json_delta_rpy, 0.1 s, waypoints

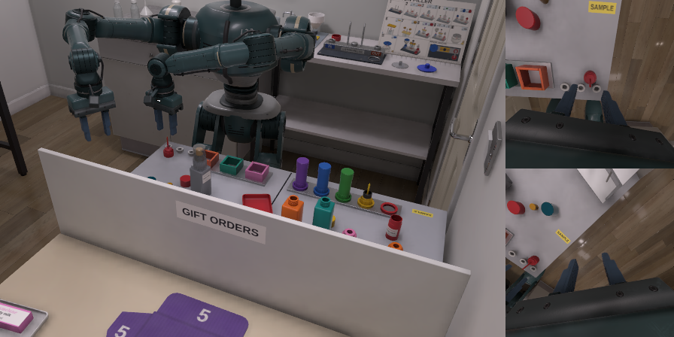R 540 -259 171, 0 0 -100, 78 -63 0, 45. L 344 -140 101, 0 0 -100, -33 -94 0, 45. Base. Camera 1509 394 795, -81 -18 -56, -23 97 3

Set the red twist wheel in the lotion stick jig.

{"right": {"position": {"x": -0.2, "y": 0.0, "z": 0.4}}, "left": {"position": {"x": 1.0, "y": -1.3, "z": -13.8}, "rotation": {"roll": -0.3, "pitch": -0.1, "yaw": 0.0}}, "base": {"forward": 0.5, "left": -0.5, "turn_left": 0.0}}
